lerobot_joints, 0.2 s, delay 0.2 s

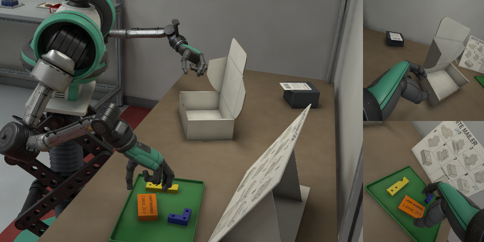R joints -24 24 60 128 63 -89 -26, 278 -490 83, -3 -1 -100, 100 7 -3, 74, tips 14 3 125, 24 91 126, 6 91 125, -10 40 66, -21 40 59. L joints -6 60 9 117 104 -49 19, 441 215 140, -11 -82 -57, -99 11 3, 35, tips 15 -22 124, 24 -72 126, 6 -72 126, -10 -40 66, -21 -39 60. Torso joints 241. Base. Camera 294 -1463 748, 6 90 -44, 100 -5 4
{"right_j1.pos": -24.1, "right_j2.pos": 23.9, "right_j3.pos": 59.8, "right_j4.pos": 127.9, "right_j5.pos": 62.7, "right_j6.pos": -88.6, "right_j7.pos": -25.6, "right_grip.pos": 77, "right_thumb_x.pos": 14.5, "right_thumb_y.pos": 2.9, "right_thumb_z.pos": 124.7, "right_index_x.pos": 23.5, "right_index_y.pos": 91.4, "right_index_z.pos": 125.6, "right_middle_x.pos": 6.4, "right_middle_y.pos": 91.5, "right_middle_z.pos": 125.4, "right_ring_x.pos": -9.8, "right_ring_y.pos": 39.9, "right_ring_z.pos": 66.3, "right_little_x.pos": -21.1, "right_little_y.pos": 39.5, "right_little_z.pos": 59.2, "left_j1.pos": -6.2, "left_j2.pos": 60.4, "left_j3.pos": 8.7, "left_j4.pos": 116.8, "left_j5.pos": 104.0, "left_j6.pos": -49.4, "left_j7.pos": 19.3, "left_grip.pos": 37, "left_thumb_x.pos": 14.9, "left_thumb_y.pos": -21.9, "left_thumb_z.pos": 124.2, "left_index_x.pos": 23.6, "left_index_y.pos": -71.8, "left_index_z.pos": 125.9, "left_middle_x.pos": 6.3, "left_middle_y.pos": -72.1, "left_middle_z.pos": 125.5, "left_ring_x.pos": -10.3, "left_ring_y.pos": -40.3, "left_ring_z.pos": 66.5, "left_little_x.pos": -21.3, "left_little_y.pos": -39.2, "left_little_z.pos": 59.9, "t1.pos": 240.9, "forward.pos": 0.0, "left.pos": 0.0, "turn_left.pos": 0.0}

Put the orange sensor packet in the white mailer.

{"right_j1.pos": -24.6, "right_j2.pos": 21.7, "right_j3.pos": 56.8, "right_j4.pos": 125.3, "right_j5.pos": 60.4, "right_j6.pos": -84.4, "right_j7.pos": -28.7, "right_grip.pos": 78, "right_thumb_x.pos": 14.6, "right_thumb_y.pos": 2.2, "right_thumb_z.pos": 124.6, "right_index_x.pos": 23.5, "right_index_y.pos": 91.9, "right_index_z.pos": 125.5, "right_middle_x.pos": 6.5, "right_middle_y.pos": 92.1, "right_middle_z.pos": 125.4, "right_ring_x.pos": -9.9, "right_ring_y.pos": 40.1, "right_ring_z.pos": 66.4, "right_little_x.pos": -20.9, "right_little_y.pos": 39.5, "right_little_z.pos": 59.2, "left_j1.pos": -6.3, "left_j2.pos": 60.4, "left_j3.pos": 8.7, "left_j4.pos": 116.8, "left_j5.pos": 104.0, "left_j6.pos": -49.4, "left_j7.pos": 19.3, "left_grip.pos": 37, "left_thumb_x.pos": 15.0, "left_thumb_y.pos": -21.9, "left_thumb_z.pos": 124.3, "left_index_x.pos": 23.6, "left_index_y.pos": -71.8, "left_index_z.pos": 125.9, "left_middle_x.pos": 7.1, "left_middle_y.pos": -72.0, "left_middle_z.pos": 125.1, "left_ring_x.pos": -10.4, "left_ring_y.pos": -40.5, "left_ring_z.pos": 66.3, "left_little_x.pos": -20.6, "left_little_y.pos": -39.2, "left_little_z.pos": 59.1, "t1.pos": 240.9, "forward.pos": 0.0, "left.pos": 0.0, "turn_left.pos": 0.0}
